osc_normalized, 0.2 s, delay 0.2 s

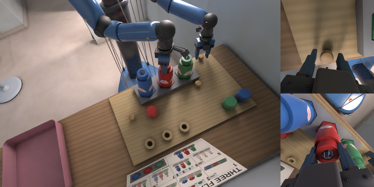R 425 68 198, 0 0 -100, -79 62 0, 52. L 375 349 47, 16 -6 -99, -36 -93 0, 51. Base. Camera 824 -145 829, -45 5 -89, 40 90 -15

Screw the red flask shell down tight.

[-0.003, 0.001, -0.001, 0.000, 0.003, -0.005, -0.54, 0.000, 0.000, 0.000, 0.000, 0.000, 0.000, -0.09, 0.000, 0.000, 0.000]
